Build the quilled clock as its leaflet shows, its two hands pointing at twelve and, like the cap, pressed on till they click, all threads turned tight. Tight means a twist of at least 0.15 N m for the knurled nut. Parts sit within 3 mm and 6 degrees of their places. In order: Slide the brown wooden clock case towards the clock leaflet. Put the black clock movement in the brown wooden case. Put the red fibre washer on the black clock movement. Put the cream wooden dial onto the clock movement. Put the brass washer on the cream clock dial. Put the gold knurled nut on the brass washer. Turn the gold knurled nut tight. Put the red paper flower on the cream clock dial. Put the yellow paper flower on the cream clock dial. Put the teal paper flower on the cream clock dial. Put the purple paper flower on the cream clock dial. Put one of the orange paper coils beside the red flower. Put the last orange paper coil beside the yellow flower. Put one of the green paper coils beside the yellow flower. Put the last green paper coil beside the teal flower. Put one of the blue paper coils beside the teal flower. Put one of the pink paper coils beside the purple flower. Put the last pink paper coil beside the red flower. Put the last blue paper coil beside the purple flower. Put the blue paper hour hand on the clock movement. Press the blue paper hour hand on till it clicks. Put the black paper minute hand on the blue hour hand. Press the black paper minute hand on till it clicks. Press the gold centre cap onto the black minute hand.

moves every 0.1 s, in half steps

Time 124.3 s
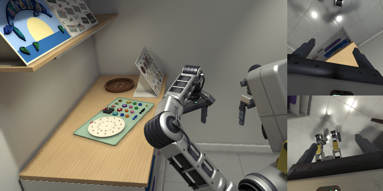C525 R606648489500600500589500545110e676606481 L534633460500600500411500455110e504591396

hold
R500496500 L500496500
R500482500e500482500 L500482500e500482500
R500466500e500464500 L500466500e500464500
R500454500e500456500 L500454500e500456500
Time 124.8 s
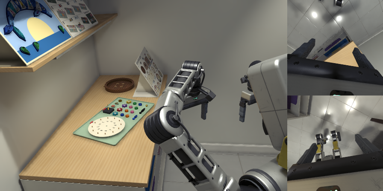C525 R606643489500600500589500545110e676602480 L534627460500600500411500455110e504587396

R500448500e498456499 L500448500e502456501
R500452500e498456499 L500452500e502458501
R500460500e500460500 L500460500e500460500
R500460500e500460500 L500460500e500460500
R500462500e500460500 L500462500e500460500
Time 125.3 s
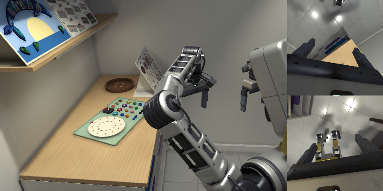C525 R606630489500600500589500545110e676590480 L534614460500600500411500455110e505575396

R500472500e502464501 L500472500e498462499
R500486500e502478501 L500486500e496476499
hold
hold
R500500500 L500500500
hold
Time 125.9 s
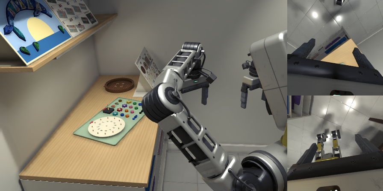C525 R606628489500600500589500545110e676585481 L534612460500600500411500455110e504570396

L500500500500498500460
L500514500500488500460
L500532500500474500460
L498550499500458500460
L497562498500446500460e496500492
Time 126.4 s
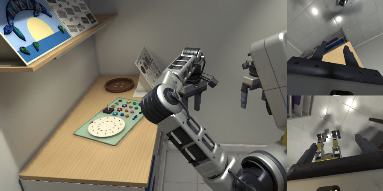C525 R606627489500600500589500545110e676585481 L534619460500600500421500439034e503571395

L495572494500440500483e497498490
L493576493500434500500e489508495
L488578489500432500500e478520499
L485580487500430500500e472526498
L481576482500430500500e467530494
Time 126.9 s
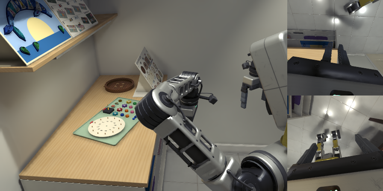C525 R605628489500600500589500545110e676585481 L532640457500600500472500404017e499574394

L476572476500432500500e461538490
L467566470500432500500e452548481
L461562465500430500500e452552471
L456550459500430500500e452556457
L450538453500432500500e450566445
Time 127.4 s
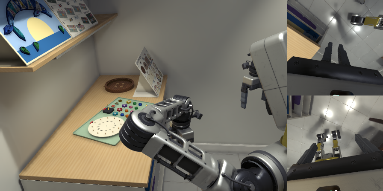C525 R606628489500600500589500545110e676585481 L522658449500600500537500407017e487588388

L444524448500432500500e457564433
L441514444500430500500e468558424
L441510444499430502500e476556422
L440510446499432502500e484558425
L440510446499432502500e490562424
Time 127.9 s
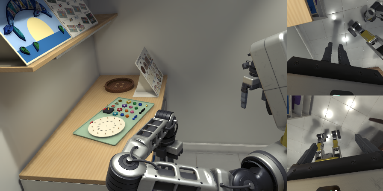C525 R606627489500600500589500545110e676585481 L506662433501600500586500450017e478605367

L441510444499432502500
L441510444499432502500
L440510446500432500500
L440510446498432499500
L441508444497432500500
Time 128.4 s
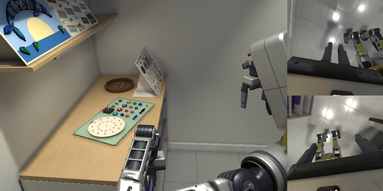C525 R606627489500600500589500545110e676585481 L490665418501600501599499513017e480622347

L441510444499432502500
L440510446499432502500
L442512447499434502500
L445512449499436502500
L452512457500444500500e521516471
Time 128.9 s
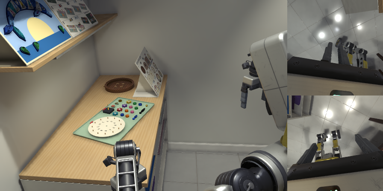C525 R606627489500600500589500545110e676585481 L474668403500600500571500571017e487634335

L459514464500452500500
L468516473499462502500
L479516481499472502500
L490512490500484500500
L495504497500494500500
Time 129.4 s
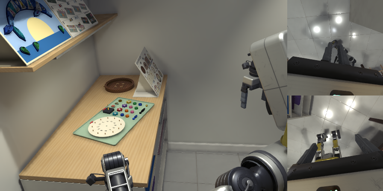C525 R606627489500600500589500545110e676585481 L467672396500600500544500590017e490636330

hold
hold
L502500501
B504500495
B512500485
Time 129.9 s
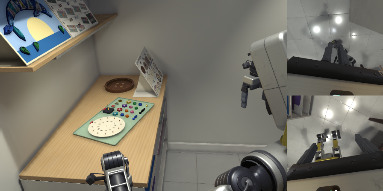C525 R606627489500600500590500544110e677585481 L466672398500600501545500589017e490636331

B522500474
L499500504 B531499463
R501502503 L500500504 B538498453
B545497444
R502500501 L501500503 B551497437
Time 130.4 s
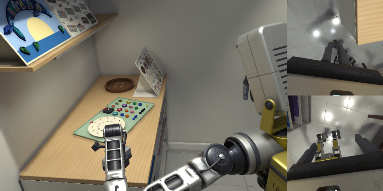C525 R616627506500600500596500528110e683585485 L463672441500600500560500580017e476636366

B556497432
R502500501 B559496427
B561496424
B562496423
B561495424
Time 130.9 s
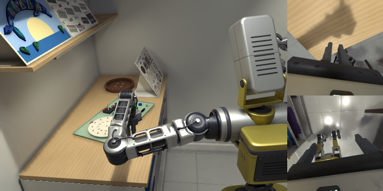C525 R639627530500600500600500500110e697585490 L473672511500600500580500560017e464636435

B559495427
B556496431
B552497436
B546498443
B538498452
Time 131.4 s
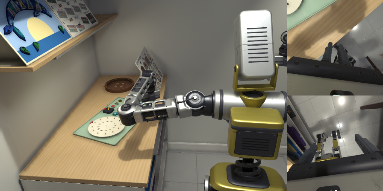C525 R663628545500600500597500475110e710585492 L498672567500600500592500538017e471636498

B530499462
R498500498 B522500472
L498500498 B514500483
R498498500 L495500497
B504500503
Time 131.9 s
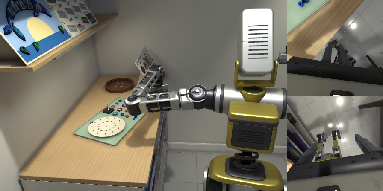C525 R671627548500600500595500468110e715585492 L508672582500600500595500532017e477636519

B510500508
B519500512
B526501517
R500502502 B533501522
B539501527
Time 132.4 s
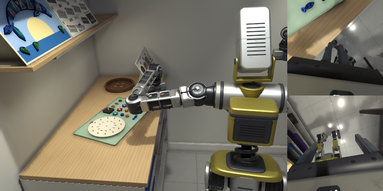C525 R670627565500600500597500474110e717585509 L505672588500600500593500538017e478636523

B544501531
B549501534
R498500500 B555502537
L500500500 B559502541
B562503544
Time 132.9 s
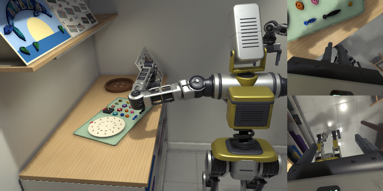C525 R664628603500600500599500488110e719585552 L497672602500600500586500550017e481636533

B565503546
B568503547
B569503548
R500500502 B570503549
L498502498 B570503549
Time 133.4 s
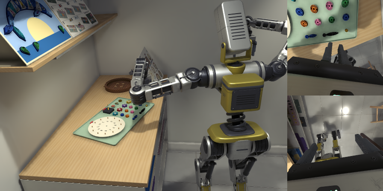C525 R649627650500600500600500507110e712585610 L485672619500600500575500566017e481636547

B570503549
B569503548
L500500500 B567503546
B564503544
B560503542
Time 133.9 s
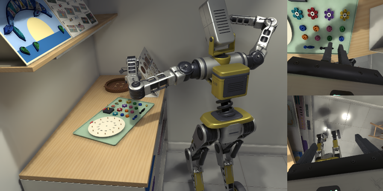C525 R625627693500600500597500525110e695585665 L470672632500600500563500578017e479636562

B556502539
B551501536
B546501533
B541501529
L500500500 B535501524
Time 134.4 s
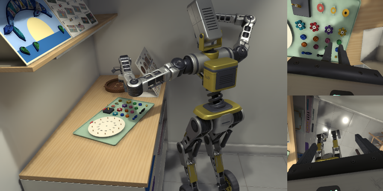C525 R605627720500600500593500537110e676585703 L458672640500600500552500585017e476636571

B528501519
B521500515
R502498497 L500500500 B514500510
B507500505
hold
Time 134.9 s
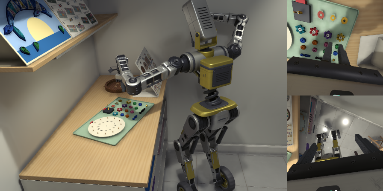C525 R597627728500600500591500541110e668585716 L454673642500600500548500587017e474636575

R501500498
hold
hold
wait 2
E503500
E520503
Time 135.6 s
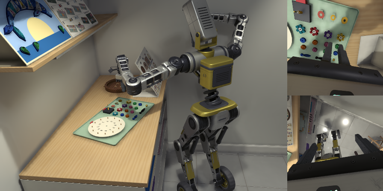C525 R597627728500600500591500541110e668585716 L454672642500600500549500587017e475636575

E549509
E583515
E610520
E625522
E623521
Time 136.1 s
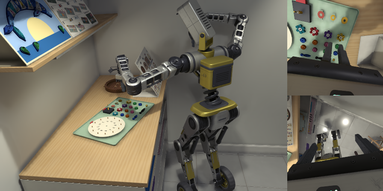C525 R597627728500600500591500541110e668585716 L454672642500600500548500587017e475636575

E607518
E576513
hold
hold
hold
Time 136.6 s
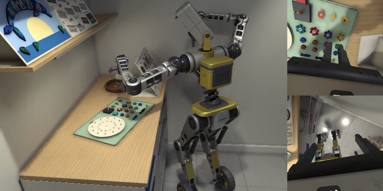C525 R597627728500600500591500541110e668585716 L454672642500600500548500587017e475636575

hold
hold
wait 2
L503502520
L507506541
L508516551500498500500
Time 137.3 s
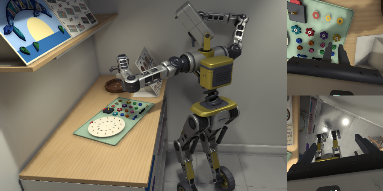C525 R597627728500600500591500541110e668585716 L455673648500600500548500588017e472634578

L508524551
L508524547500498500500
L507520543
L505522530
L503520516
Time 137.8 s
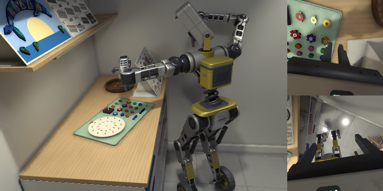C525 R597627728500600500591500541110e668585716 L457680659500600500547500588017e467627587

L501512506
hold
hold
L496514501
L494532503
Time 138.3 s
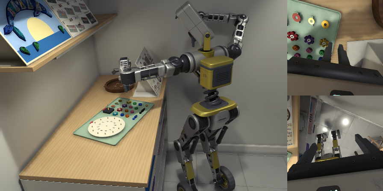C525 R598627728500600500591500541110e668585716 L456683659500600500547500588017e467626588

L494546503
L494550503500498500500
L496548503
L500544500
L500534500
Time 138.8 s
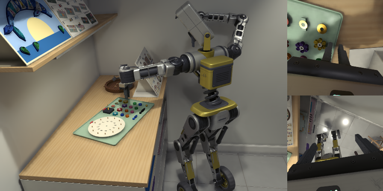C525 R597627728500600500591500541110e668585716 L456696660500600500546500589017e466626590

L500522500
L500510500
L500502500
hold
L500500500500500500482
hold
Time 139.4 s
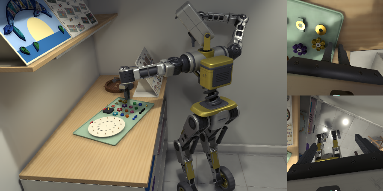C525 R597627728500600500591500541110e668585716 L455698660500600500546500589013e466626591

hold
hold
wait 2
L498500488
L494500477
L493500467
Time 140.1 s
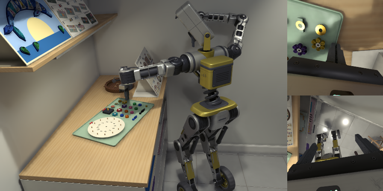C525 R597627728500600500591500541110e668585716 L455698658500600500547500588002e467627588

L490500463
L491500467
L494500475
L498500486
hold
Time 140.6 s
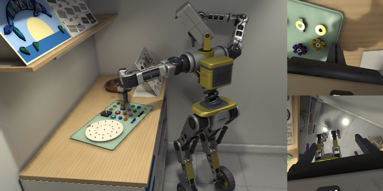C525 R597627728500600500591500541110e668585716 L453698650500600500547500588002e470630581

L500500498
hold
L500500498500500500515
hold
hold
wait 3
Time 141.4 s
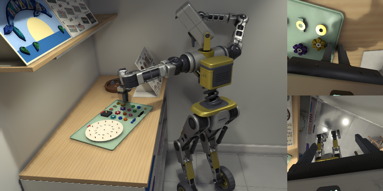C525 R597627728500600500591500541110e668585716 L453698650500600500547500588017e470630581

L500474500
L499448504
L493426517500494500500
L482418537500488500516
L466436568498484500500
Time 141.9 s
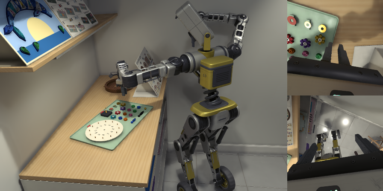C525 R598627728500600500591500541110e668585716 L451683654500600501542499591028e469628584

L453462597498482500500
L447484610500482500500
L447496612500482500500e481458623
L450506603500484502500e492468617
L454512592502484502500e501484607
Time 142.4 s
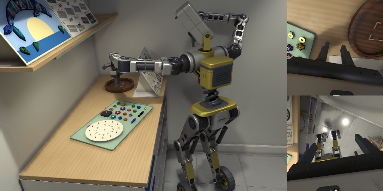C525 R597627728500600500591500541110e668585716 L437678682500600499527500596033e462617615

L465524572502486502500
L472532553500490502500
L483534531500492502500
L490530514
L497516505
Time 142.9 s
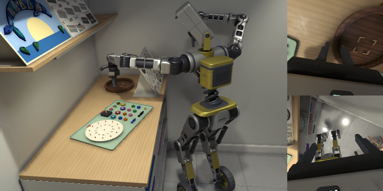C525 R597627728500600500591500541110e668585716 L431686695500600500518500598033e463619632

hold
L500500500
L500500498500498500500
hold
hold
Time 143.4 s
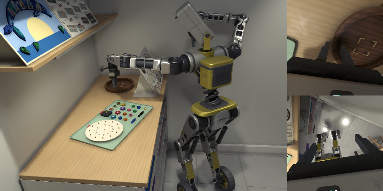C525 R597627728500600500591500541110e668585716 L431686695500600500517500599033e463619632

L500514500
L500526498
L500534498
L500534498
L500526500
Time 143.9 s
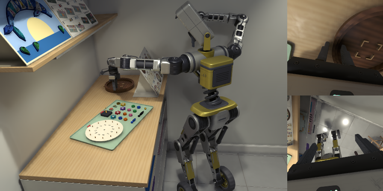C525 R597627728500600500591500541110e668585716 L431693695500600500517500599033e463622633

L500518502
L500510502
hold
hold
L500498500500500500474
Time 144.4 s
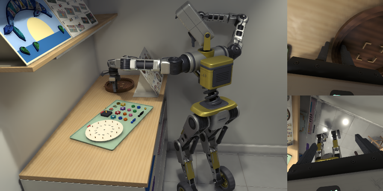C525 R597627728500600500591500541110e668585716 L431696695500600500517500599033e463623633

hold
hold
hold
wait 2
L500500486
L500500472
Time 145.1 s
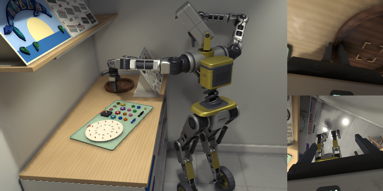C525 R597627728500600500591500541110e668585716 L431695693500600500517500599017e463622632

L499500458
L498500448
L498500439
L497502434
L498502436
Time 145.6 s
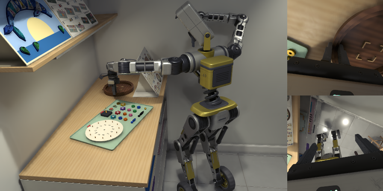C525 R597627728500600500591500541110e668585716 L431695678500600501517500599017e461622617

L498502439
L499502445
L498502452
L500502462
L500502472
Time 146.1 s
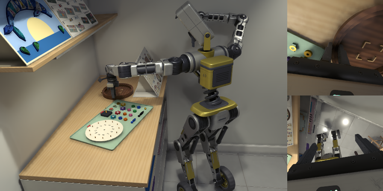C525 R598627728500600500591500541110e668585716 L430695666499600501517499599017e462623604

L499502484
hold
hold
L500502498500500498517
hold
hold
